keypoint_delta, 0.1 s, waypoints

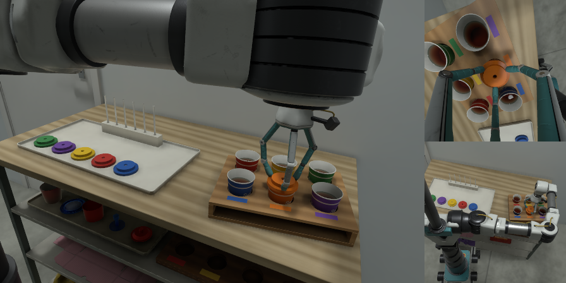R 192 373 581, 0 100 0, -94 0 -33, 58, tips 0 -36 200, 31 17 198, -29 17 198. Base. Camera 478, 2 43 90, 100 -5 0

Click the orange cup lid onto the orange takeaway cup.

R501499499496500498505500501t500503500i497500501m502499501 B500500500
